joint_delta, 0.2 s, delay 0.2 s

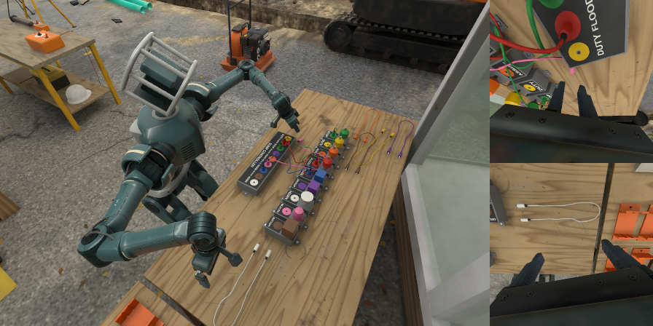R joints 132 75 -111 96 -78 108 -159, 399 -442 235, 0 0 -100, 0 -100 0, 110. L joints 101 66 -103 113 65 -84 -93, 491 363 106, 37 29 -88, -62 78 0, 25. Torso joints 372. Base. Camera 607 -685 988, -24 63 -74, 95 31 -4

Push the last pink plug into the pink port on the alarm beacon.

R500500500501500500500500 L486449528347643478460500
